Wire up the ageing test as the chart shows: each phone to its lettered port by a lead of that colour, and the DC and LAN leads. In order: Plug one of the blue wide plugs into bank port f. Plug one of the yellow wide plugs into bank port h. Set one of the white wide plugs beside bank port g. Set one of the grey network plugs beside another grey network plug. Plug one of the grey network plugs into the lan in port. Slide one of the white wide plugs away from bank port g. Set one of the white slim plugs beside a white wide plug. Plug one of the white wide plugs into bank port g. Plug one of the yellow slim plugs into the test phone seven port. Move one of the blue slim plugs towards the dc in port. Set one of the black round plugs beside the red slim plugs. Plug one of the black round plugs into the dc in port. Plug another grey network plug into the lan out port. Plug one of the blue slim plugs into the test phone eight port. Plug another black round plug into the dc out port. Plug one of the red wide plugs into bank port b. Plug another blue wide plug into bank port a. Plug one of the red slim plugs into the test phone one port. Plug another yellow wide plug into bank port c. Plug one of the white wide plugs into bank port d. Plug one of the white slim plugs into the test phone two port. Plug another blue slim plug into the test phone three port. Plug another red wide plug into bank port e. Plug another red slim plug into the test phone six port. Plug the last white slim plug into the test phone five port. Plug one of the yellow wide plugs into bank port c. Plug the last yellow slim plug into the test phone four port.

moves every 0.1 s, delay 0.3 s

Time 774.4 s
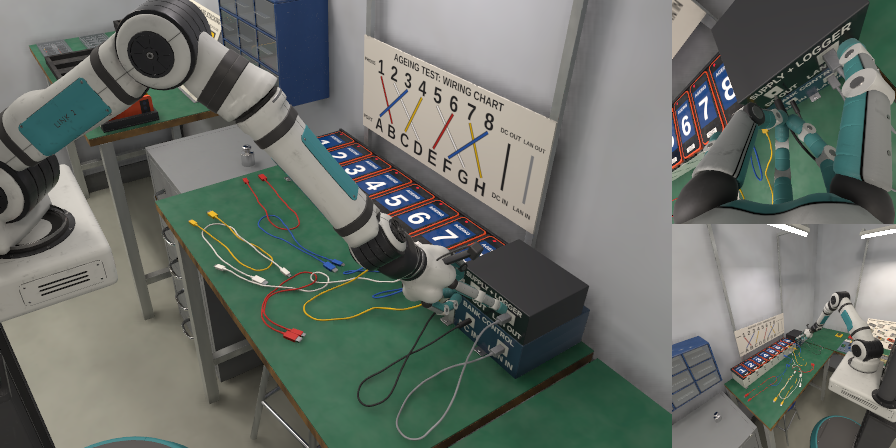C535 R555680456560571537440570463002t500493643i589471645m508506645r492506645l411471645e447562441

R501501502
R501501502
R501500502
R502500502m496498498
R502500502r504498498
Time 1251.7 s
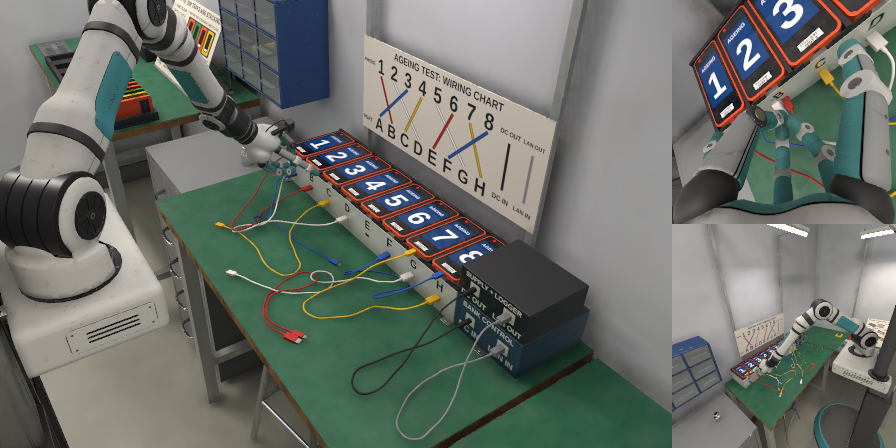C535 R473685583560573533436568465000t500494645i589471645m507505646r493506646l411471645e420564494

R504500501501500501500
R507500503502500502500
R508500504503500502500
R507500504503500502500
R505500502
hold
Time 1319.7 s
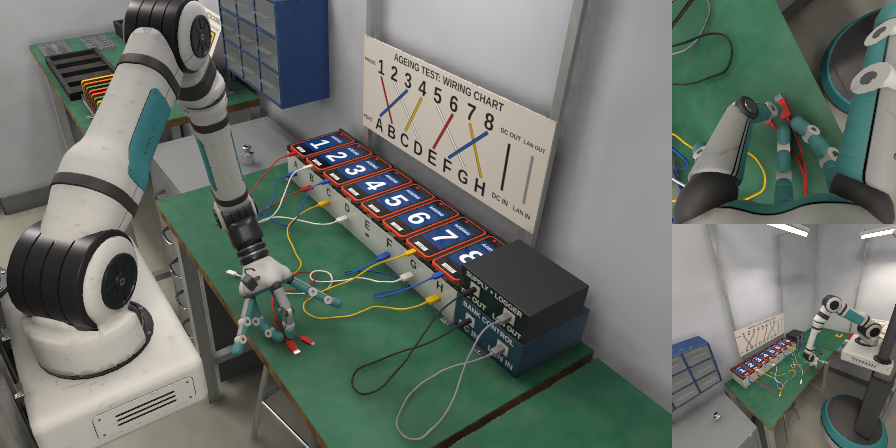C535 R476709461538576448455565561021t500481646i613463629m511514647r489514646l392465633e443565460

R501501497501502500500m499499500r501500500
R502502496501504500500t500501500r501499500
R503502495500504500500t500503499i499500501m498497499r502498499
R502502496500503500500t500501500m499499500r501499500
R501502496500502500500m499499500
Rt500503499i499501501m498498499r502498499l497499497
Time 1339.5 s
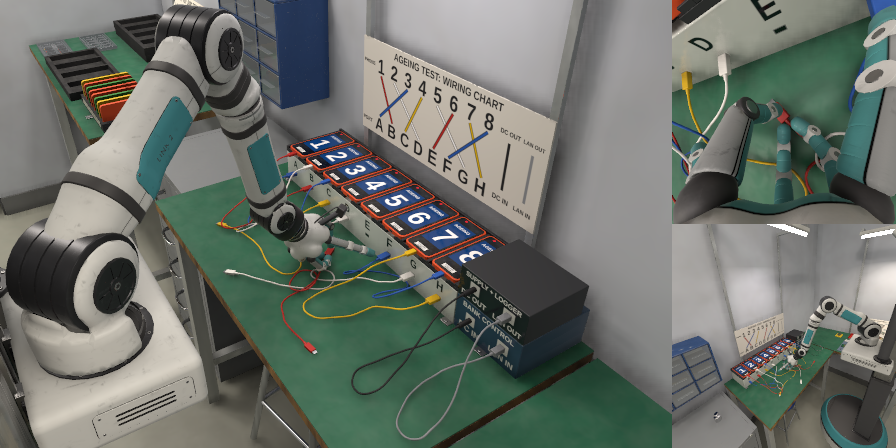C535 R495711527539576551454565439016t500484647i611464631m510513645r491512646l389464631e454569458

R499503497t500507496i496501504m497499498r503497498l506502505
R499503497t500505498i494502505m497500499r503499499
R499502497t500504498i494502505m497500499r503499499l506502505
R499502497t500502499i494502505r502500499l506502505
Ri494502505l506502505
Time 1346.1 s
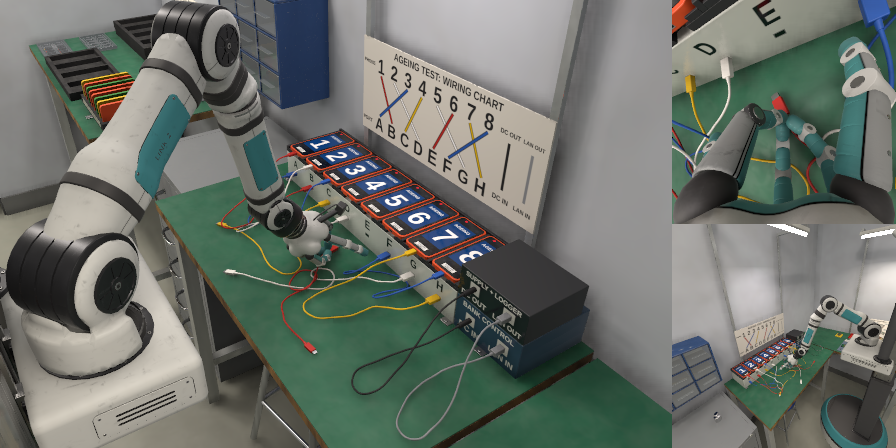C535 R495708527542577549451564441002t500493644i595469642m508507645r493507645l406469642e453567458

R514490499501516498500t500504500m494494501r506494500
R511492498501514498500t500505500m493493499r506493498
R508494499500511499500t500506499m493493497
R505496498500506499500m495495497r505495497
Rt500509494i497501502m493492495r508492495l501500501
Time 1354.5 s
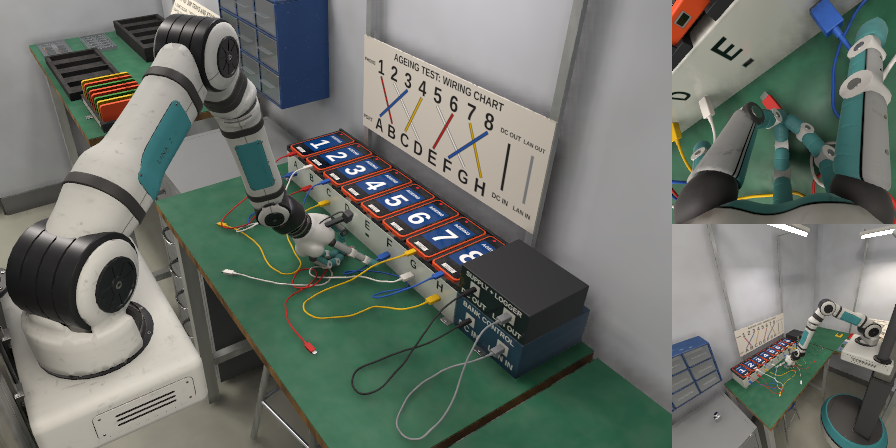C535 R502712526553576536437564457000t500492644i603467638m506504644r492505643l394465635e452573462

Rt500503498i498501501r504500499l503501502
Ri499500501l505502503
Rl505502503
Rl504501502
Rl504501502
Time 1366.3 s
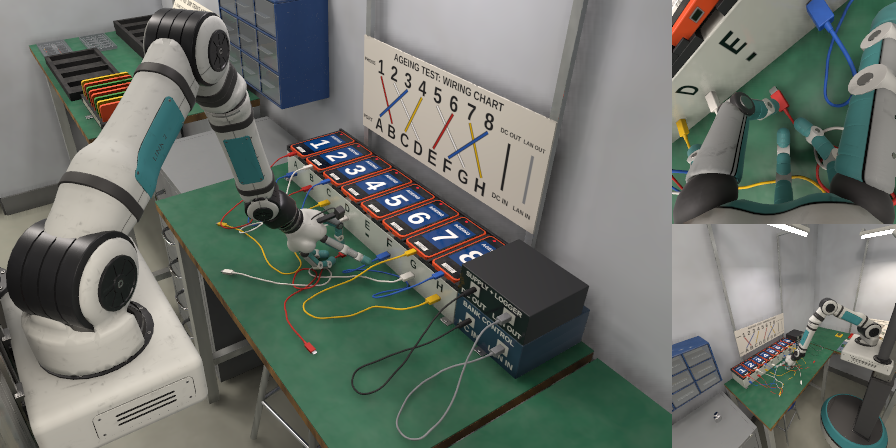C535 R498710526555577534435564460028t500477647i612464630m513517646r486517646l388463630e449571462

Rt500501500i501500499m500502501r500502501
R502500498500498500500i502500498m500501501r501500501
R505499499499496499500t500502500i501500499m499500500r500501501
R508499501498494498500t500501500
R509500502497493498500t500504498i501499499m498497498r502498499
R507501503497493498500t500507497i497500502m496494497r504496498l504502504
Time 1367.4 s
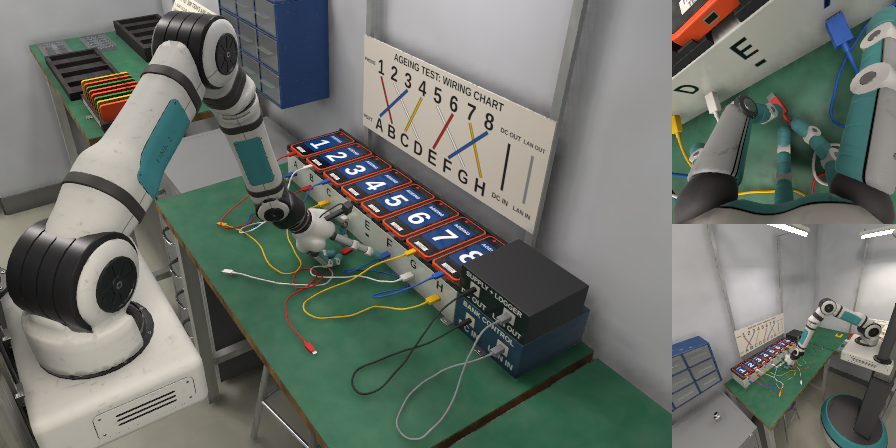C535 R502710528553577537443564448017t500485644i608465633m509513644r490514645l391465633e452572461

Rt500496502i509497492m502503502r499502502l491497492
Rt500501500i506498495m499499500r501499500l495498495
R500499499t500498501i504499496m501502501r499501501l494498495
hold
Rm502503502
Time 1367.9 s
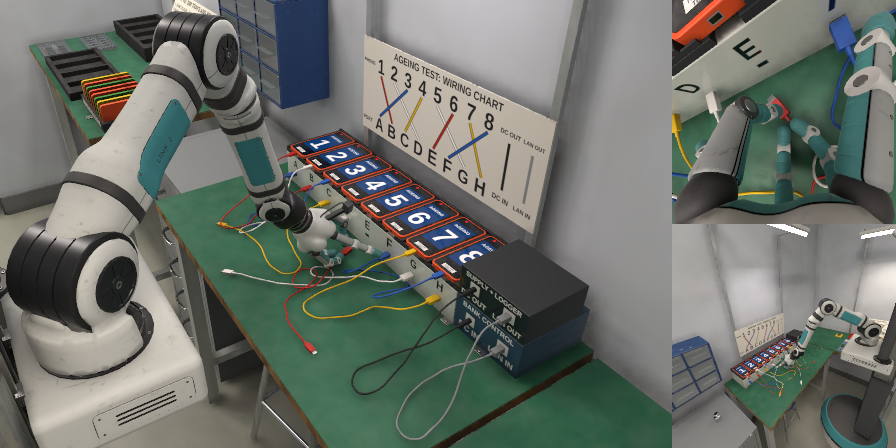C535 R503710528553576537444564447018t500483645i609464633m510513645r490514645l393465635e452572461

hold
Ri502499498r499502501l497499497
Rr499502502
Rm501502501r498503502
R500498499i504499496
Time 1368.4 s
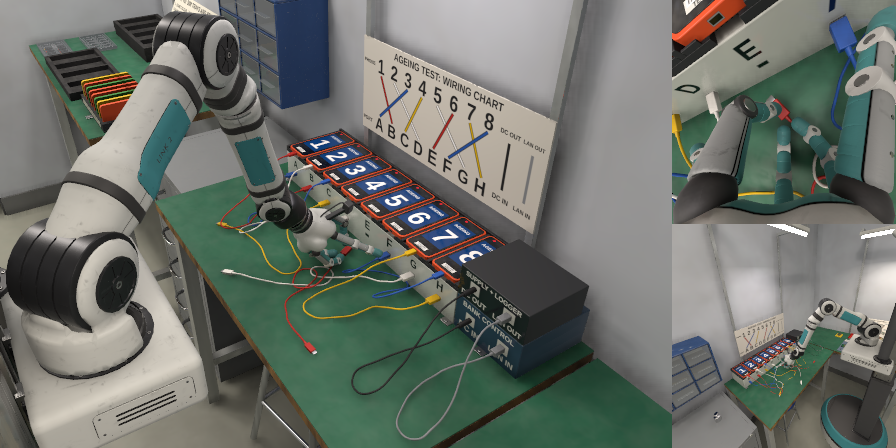C535 R503710528553576537444564448020t500481646i609464632m511515646r490514646l389464631e452572461

R500496499499499499500t500498501m502503501r497504502
R500495498499498499500t500498500r497504501
R501494497499498499500t500498500i503499498r498503500
R503494496499497499500t500498500m501501499r499501499
R503495496499497499500t500498500m501501499
R502497496500497499500
R501498497500498500500i501500499
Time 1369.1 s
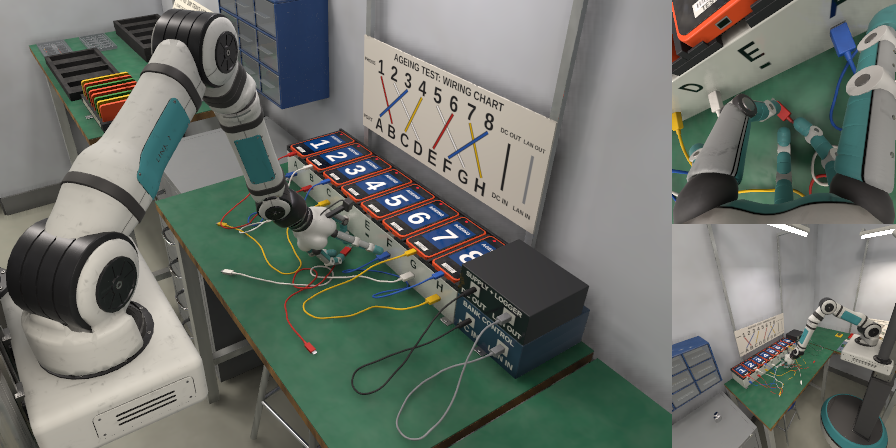C535 R503709528553576537446564445027t500479646i610464632m513517647r487518647l389464631e452570460

R501498498500499500500
hold
hold
hold
hold
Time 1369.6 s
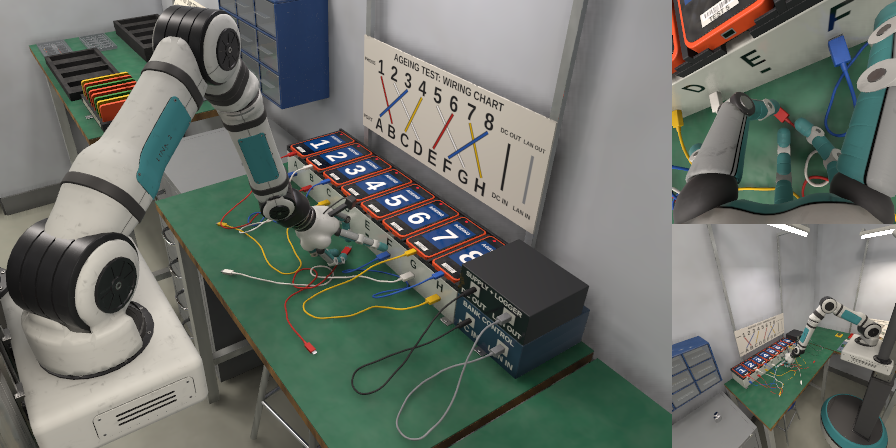C535 R504707527552576538449564442029t500478646i612464629m513518646r487518647l389464631e453569459

R501500499502496498500l499499498
R502501499504493497500t500501500m499499500r501499500
R502502499505492497500t500502499i500500501m499499499r501498499l499500499
R501503500505493497500t500505498i496501504m497496498r503496498l500501500
R500504500t500499500i499500500m500501500r500501500l496499497
R499504500t500501500i499500500m499499500r501499500l497499497
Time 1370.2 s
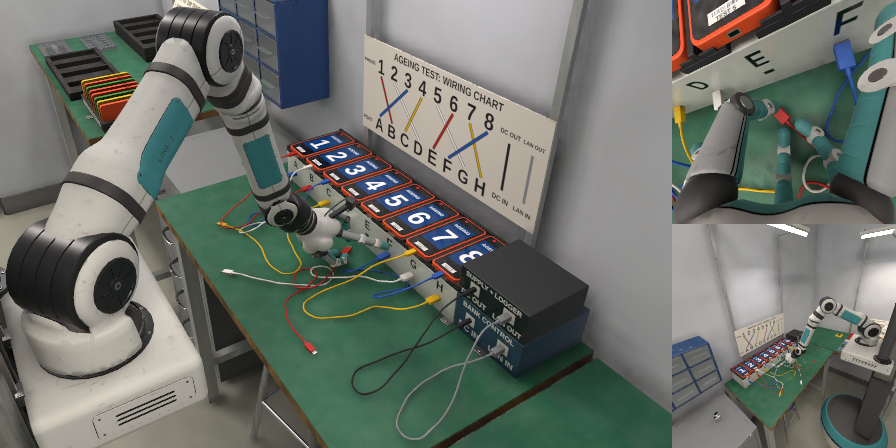C535 R505708527552573544455567441028t500478646i613464629m513518646r487518647l391464632e454570459

R500502499t500499501i503499497m501501501r499501501l495498495
R500502499t500503501m499498501r501498501
R500502499t500503501m498497501
R500502499t500501500m499499500r500501501l497499497
R499502498t500505498i501500499m497496498r503498499l499500499
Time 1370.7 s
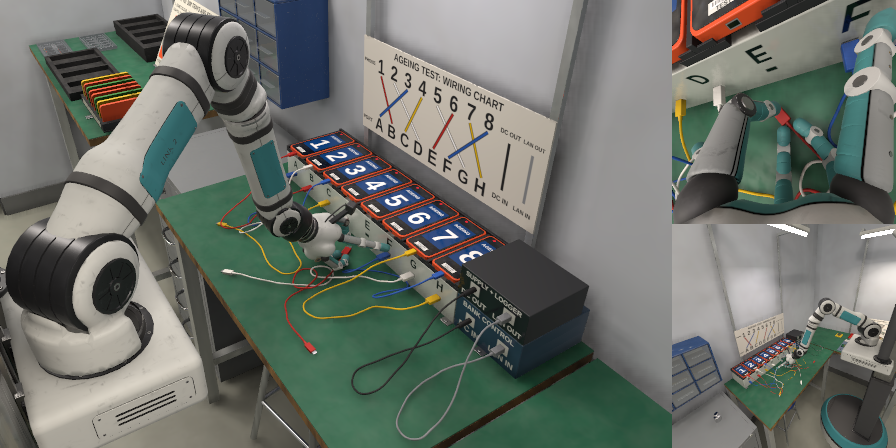C535 R505710528551571549459570442024t500480646i609465633m512517646r489515645l391465632e456572460

R499502498t500506497i497501502m497496498r503498499l502501502
R499503497t500507497i495502505m496495498r504498499l505502504
Rt500502499i495502504m498498499r502501500l506502504
R499502497t500502499i496501503m498498499r502500500l505501504
R499502497t500500501i496501503m499500500r501502501l506502504
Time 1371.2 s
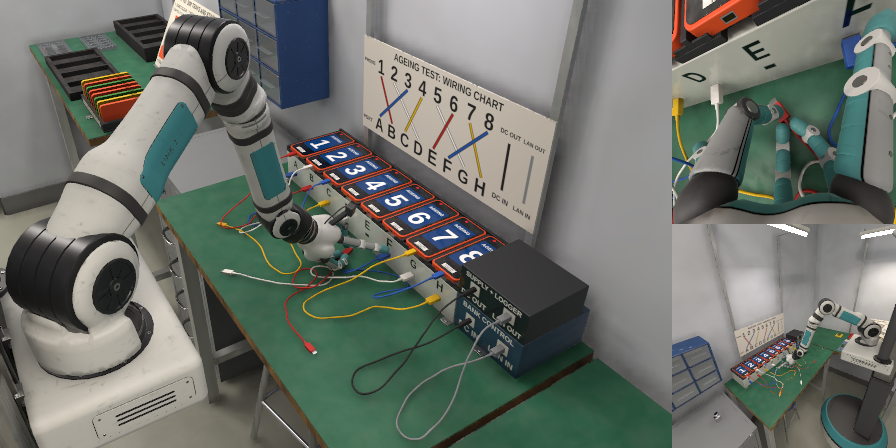C535 R504711528551571549459570442011t500487644i607465635m509512645r491509644l392465634e456573460

R499502497t500502499i496501503m498499499r502502500l506502504
Rt500502499i498501502m498499499r502502500l504501503
Rt500503499m498499499r503502500l505501503
Rt500499501m499501501r501504502l502501501
R500501498i503499498l498500499
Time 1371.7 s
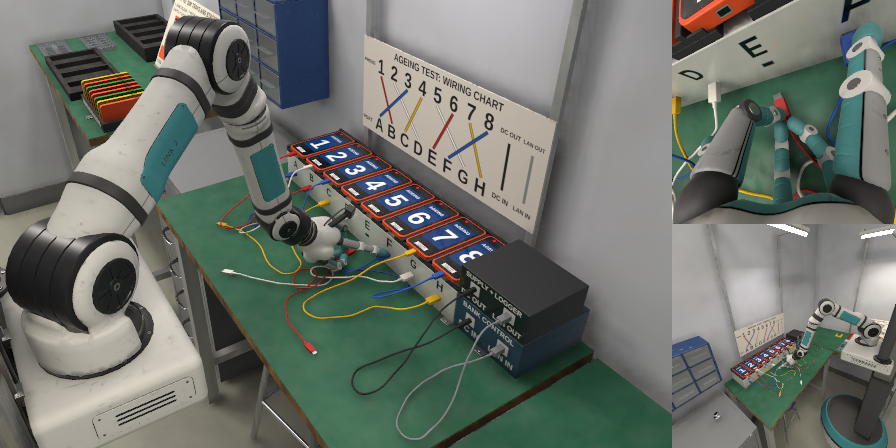C535 R504712527551571550459570442005t500490643i601467640m508509644r492505643l401468640e456573460

Rt500499501i504498497r501504502l498500499
Ri505498496m499501500l498499499
R500501498t500502500i503499498m499500500r502503501l497499498
Rt500503499i501500499m498499500r503502501l498499498
Ri499500500m498499499r503502500
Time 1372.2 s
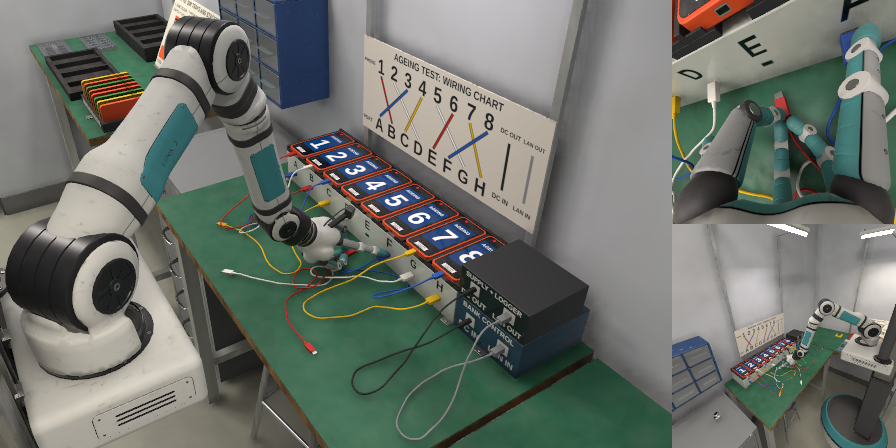C535 R504712527551571549459570442004t500489644i601467639m507508644r492504643l401468641e456573460

Rt500501500i499500500m498500500r502503501
Ri498501501l502501501
Ri497501502l503501502
Ri497501502
Rr503503501
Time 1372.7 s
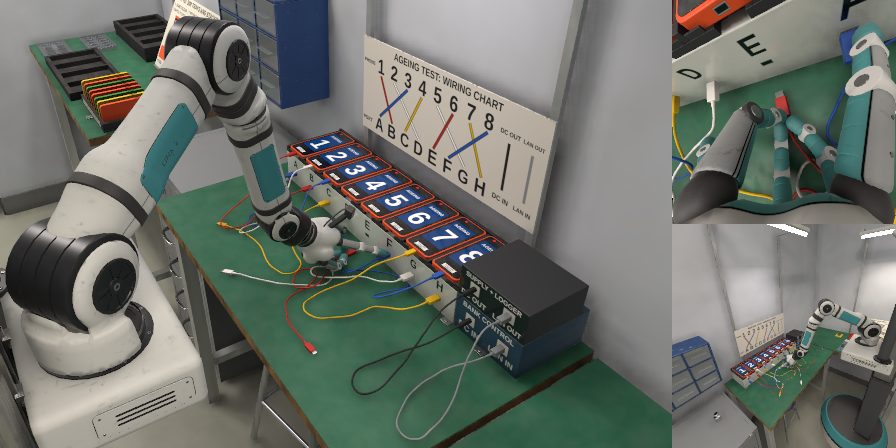C535 R504712527551571549459570442002t500491644i601467639m507507644r493504643l399467639e456573460

hold
hold
Rm498500500
Rt500502499i499500501m498499499r503502500l501500500
Rt500503499i497501501m497499499r504501500l502501501
Rt500503499i497501502l504501502
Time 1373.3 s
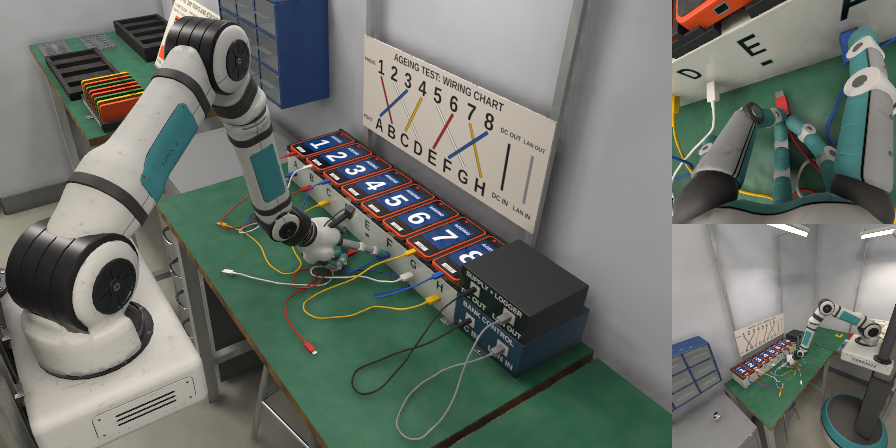C535 R504712527551571549459570442002t500491644i598468641m507507644r493504643l402468641e456573460

Ri497501502m497499499l505502503
Rt500503498i495502502m497498499r504501499l505502503
Ri497501502l504501502
Ri497501501
Ri496502502l502500501
Ri497501502
Ri496502502
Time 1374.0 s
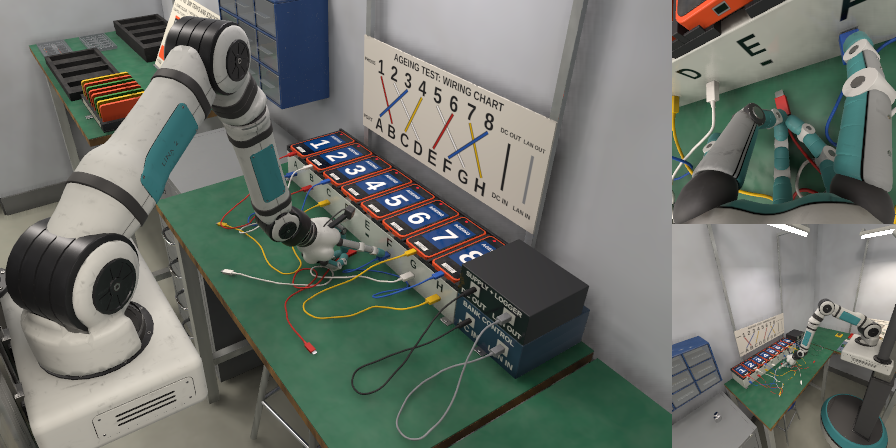C535 R504712527551571549459570442000t500493644i594469643m507506644r493503644l408470644e456573460

hold
Ri497501501
Ri496502502
hold
hold
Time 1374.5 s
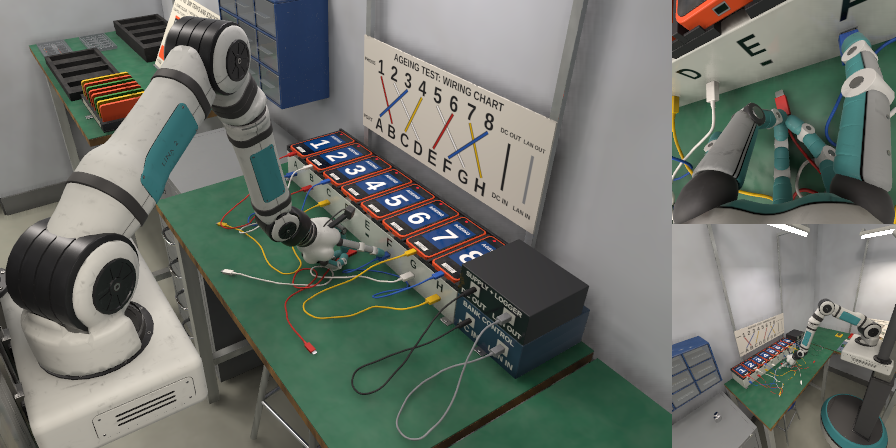C535 R504712527551570549459570442000t500493644i593469643m507506645r493503644l410471645e456573460

hold
hold
hold
hold
hold
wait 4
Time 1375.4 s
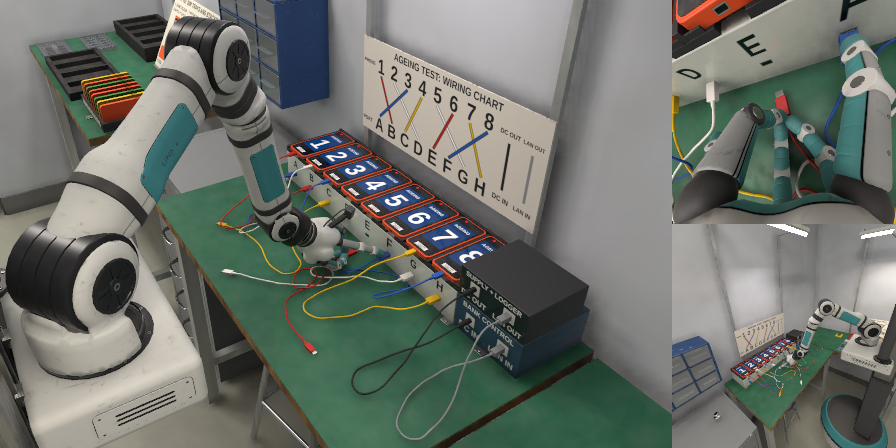C535 R504712527551570549459570442000t500493644i592469644m507506645r493503644l411471645e456573460

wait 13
R500499499
hold
hold
R499498499
R499497498
R498496498r504500499
R496495498
R494495498500500501500
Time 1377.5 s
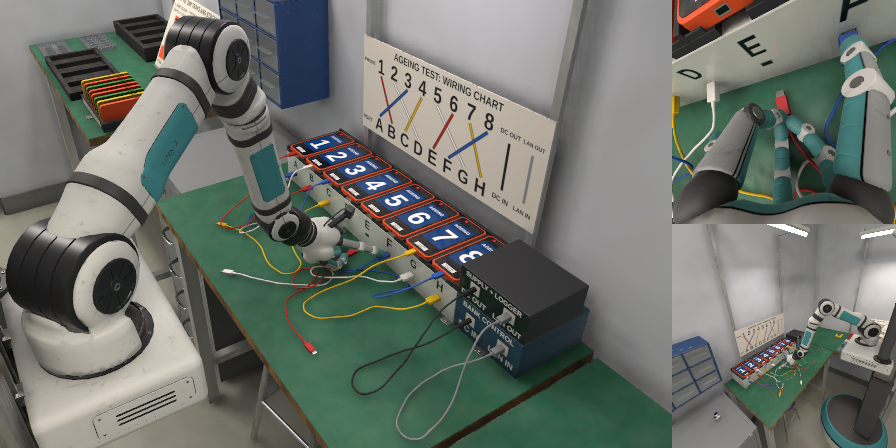C535 R504711527551571549459570442001t500493644i591470644m507506645r493504644l411471645e456573460

R492496497500500502500
R490497497500500502500
R489498497500500502500
R488498497499500503500
R489498497499500503500
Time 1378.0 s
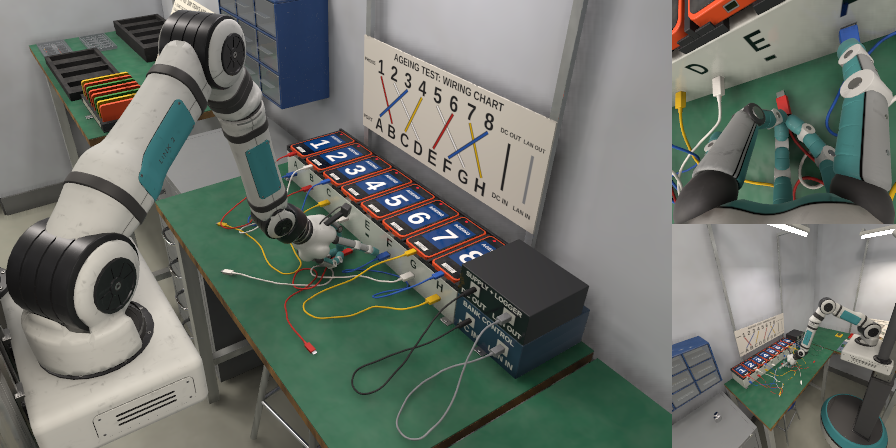C535 R501710526550572549458569442001t500493644i589471645m507506645r493504644l411471645e455571460

R491498498500500502500
R494498499
R497498499500500501500
hold
hold
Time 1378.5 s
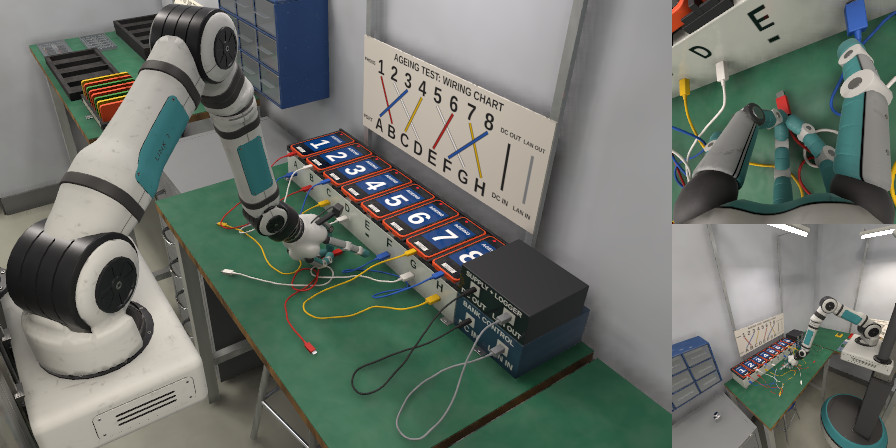C535 R496710525547574549455567441001t500493644i589471645m507506645r493504644l411471645e452569459

hold
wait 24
R502497499500502500500
R504494499501504501500
R506490500502506501500
R508489501502507501500
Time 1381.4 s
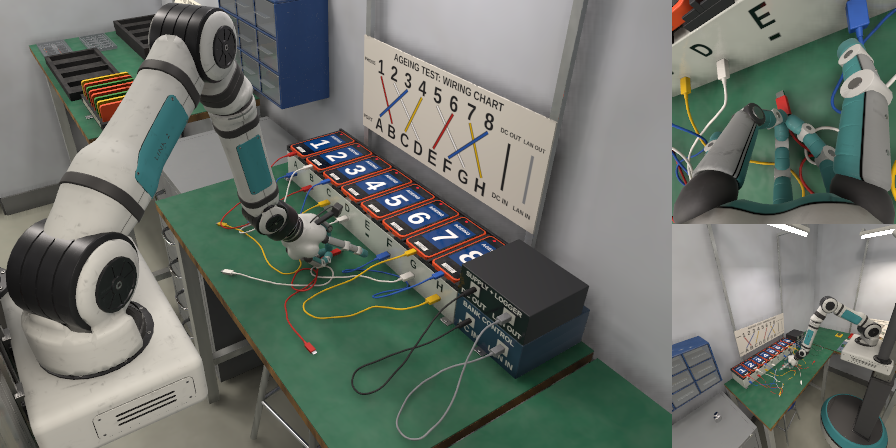C535 R495709525546574548454567441001t500493644i589471645m507506645r493505644l411471645e452568459

R510489501502507501500
R510490501502507501500
R510490500502507501500
R510491501502506501500
R508492501502504500500
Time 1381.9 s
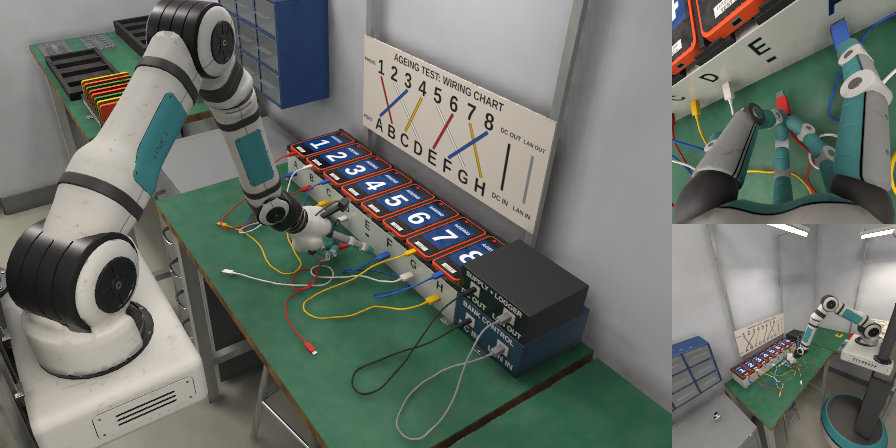C535 R500705526550574545447567449001t500493644i589471645m507506645r493505644l411471645e452566458

R506495500501503500500
R503497499501502500500
hold
hold
hold
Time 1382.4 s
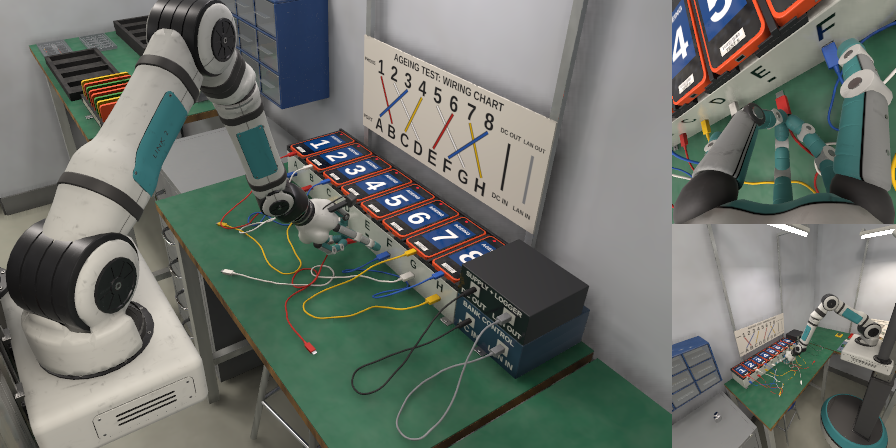C535 R504701527553573543442568456001t500493644i589471645m507506645r493505644l411471645e452565457

hold
hold
hold
hold
hold
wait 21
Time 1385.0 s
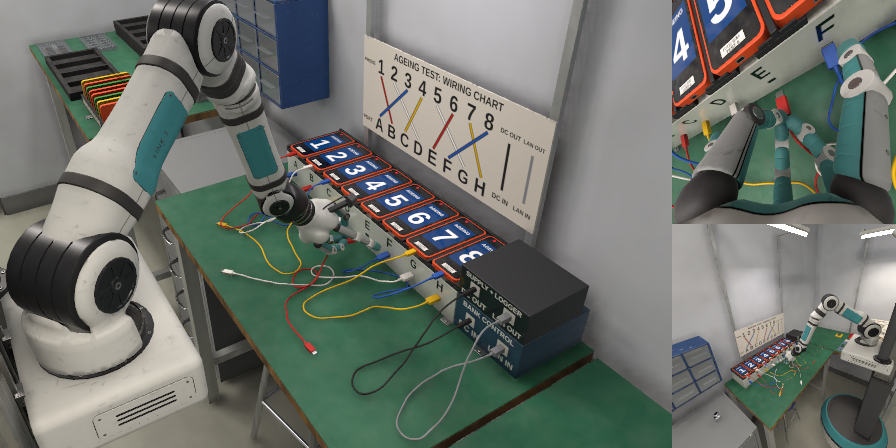C535 R504701527553573543442568456001t500493644i589471645m507506645r493505644l411471645e452565457

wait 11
R502498499502499499500
R504497500505499497500
R505498500506498496500
R504498501507498497500
R504497502505499498500
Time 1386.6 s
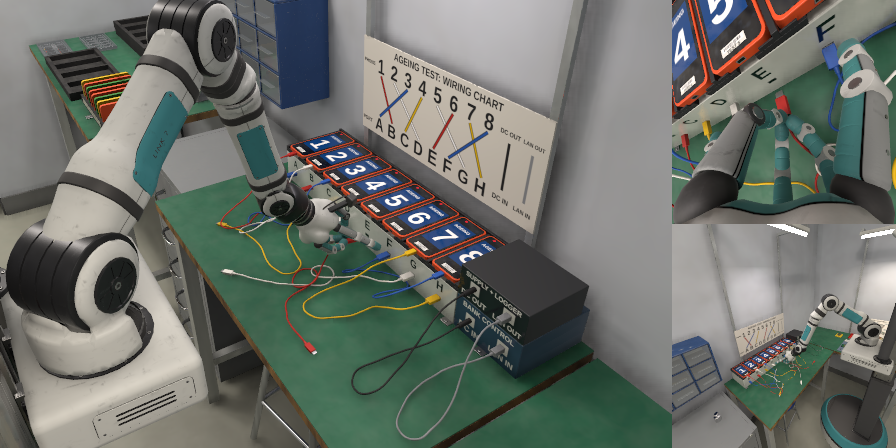C535 R504701527553573543442569456001t500493644i589471645m507506645r493505644l411471645e453565457

R504498502
R503499502
R502499501
hold
hold
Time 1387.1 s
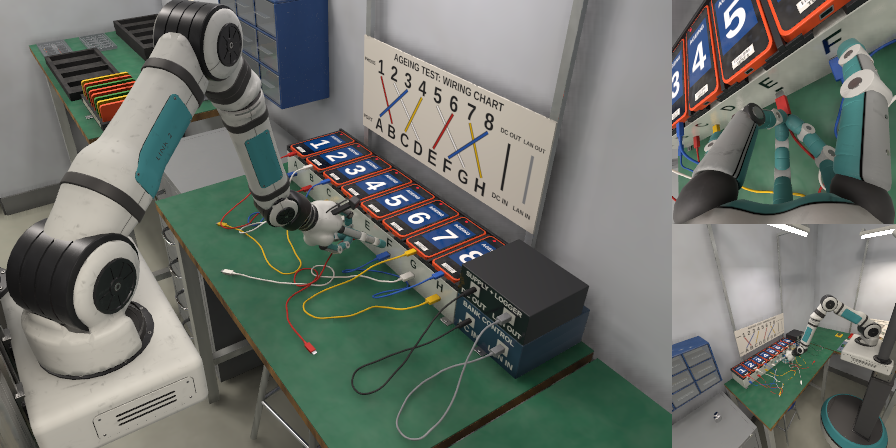C535 R507700529556566551446575461001t500493644i589471645m507506645r493505644l411471645e454567457

R500499499
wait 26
R500500500
R501501500
R501502500
R501502501
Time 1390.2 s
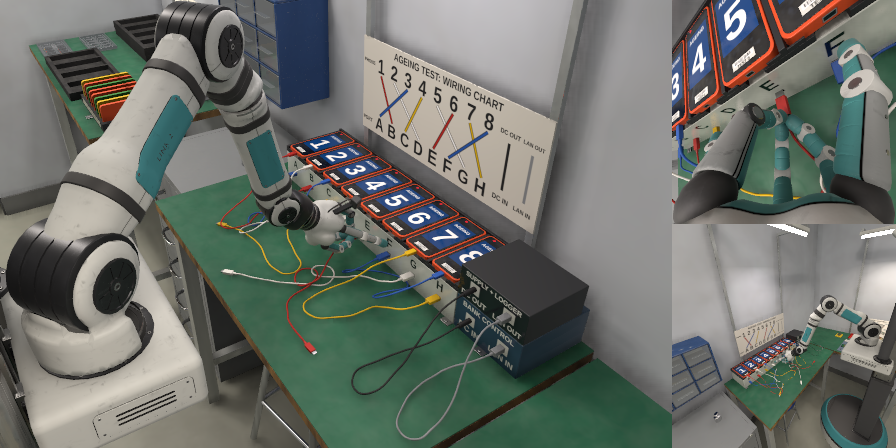C535 R508701529556566551447575461001t500493644i589471645m507506645r493505644l411471645e455567457

R500501501
R500501500
R500501500
hold
R501500500
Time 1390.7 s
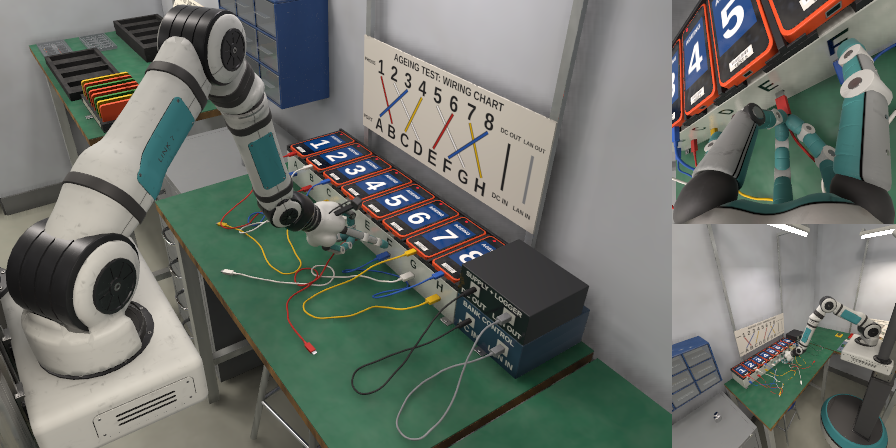C535 R508702530556566551446575461001t500493644i589471645m507506645r493505644l411471645e455569458

hold
hold
hold
hold
hold
